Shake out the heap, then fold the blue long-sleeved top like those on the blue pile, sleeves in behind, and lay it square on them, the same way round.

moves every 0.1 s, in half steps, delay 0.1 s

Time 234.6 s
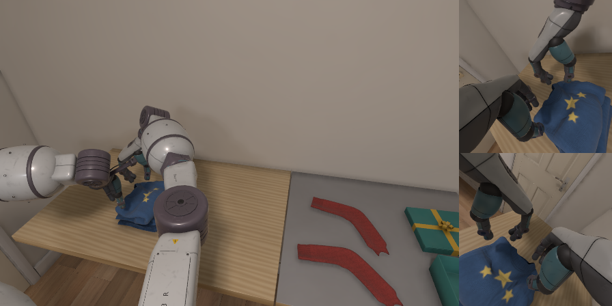C533 R408654450506600497400507505040t521528653i530588654m506588654e472608353 L398654420508600505561499420041t521473653i530411654m506411654e298598369

R519464501504508503500 L500464491501514502500
R521466500501508502500 L499464489501516502500
R520468498501510502500t500499500i500501500m500501500 L499466489499516503500t500501500i500499500m500499500
R518470499502510504500 L500472491498514501500
R518476499502508504500 L501476493498512501500e493490490
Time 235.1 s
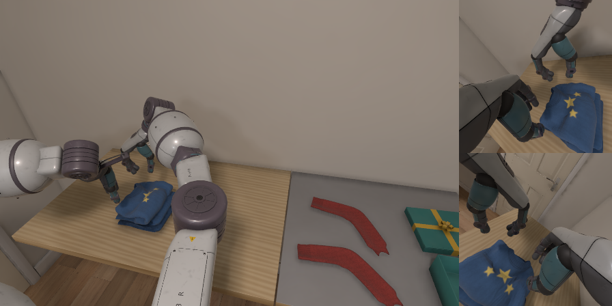C533 R413644450505600499401505514043t521526653i530589654m505589654e482604351 L398644417507600504549500413043t521473653i530410654m506410655e295596366

R511486499 L500486496501508502500
R503496501500502500500
R498500501
hold
L500500500500502500500i500501500m500501500
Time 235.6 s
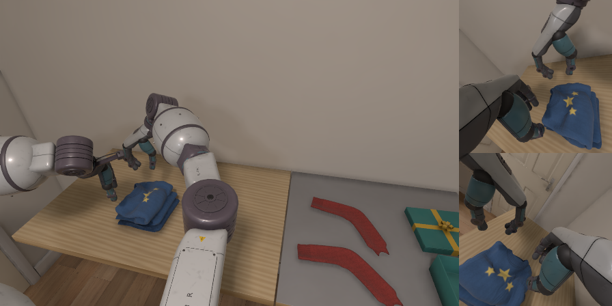C533 R415641450503600499402503518043t521526653i530590654m505590654e486602351 L398641416506600504543501410044t521474653i530410654m506410655e294595365

L503500496500516500500
L504500495500528500500t500499500
L502502495499534503500
L502504492499536503500i500501500m500501500
L504506491501536502500t500497500i500502500
